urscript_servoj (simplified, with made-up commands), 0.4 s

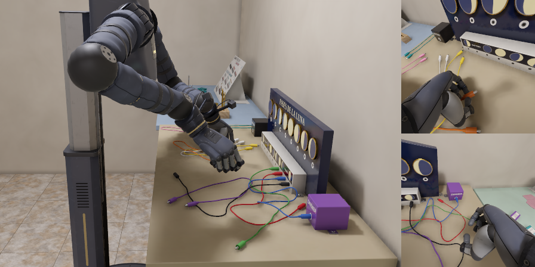R joints -48 78 -2 141 -3 -62 122, 336 -328 138, 22 26 -94, 77 -64 1, 10, tips 18 29 107, 17 65 108, 6 43 74, -10 40 66, -22 39 59. L joints 22 31 -69 114 0 -96 132, 405 107 36, 17 -32 -93, -54 -82 18, 0, tips 17 -36 105, 19 -57 107, 6 -44 63, -10 -41 57, -22 -41 52. Torso joints 825. Base. Camera 186 -1346 558, 7 95 -30, 100 -7 2
right: servoj([-0.8363, 1.3612, -0.0301, 2.4640, -0.0482, -1.0757, 2.1353])
right: rq_move(228)
right: set_thumb([0.018, 0.029, 0.107])
right: set_index([0.017, 0.065, 0.108])
right: set_middle([0.006, 0.043, 0.074])
right: set_ring([-0.010, 0.040, 0.066])
right: set_little([-0.022, 0.039, 0.059])
left: servoj([0.3864, 0.5417, -1.2016, 1.9881, 0.0033, -1.6701, 2.3065])
left: rq_move(255)
left: set_thumb([0.017, -0.036, 0.105])
left: set_index([0.019, -0.057, 0.107])
left: set_middle([0.006, -0.044, 0.063])
left: set_ring([-0.010, -0.041, 0.057])
left: set_little([-0.022, -0.041, 0.052])
set_torso([0.825])
set_base([0.000, 0.000, 0.0000])

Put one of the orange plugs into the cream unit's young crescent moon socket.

right: servoj([-0.8356, 1.3616, -0.0312, 2.4648, -0.0488, -1.0765, 2.1358])
right: set_thumb([0.018, 0.029, 0.106])
left: servoj([0.4203, 0.2397, -1.0492, 1.6998, 0.0273, -1.8476, 2.5427])
left: set_thumb([0.022, -0.058, 0.090])
left: set_index([0.024, -0.035, 0.090])
left: set_middle([0.006, -0.045, 0.063])
left: set_ring([-0.010, -0.043, 0.056])
left: set_little([-0.021, -0.041, 0.051])
set_base([0.000, 0.000, -0.0003])
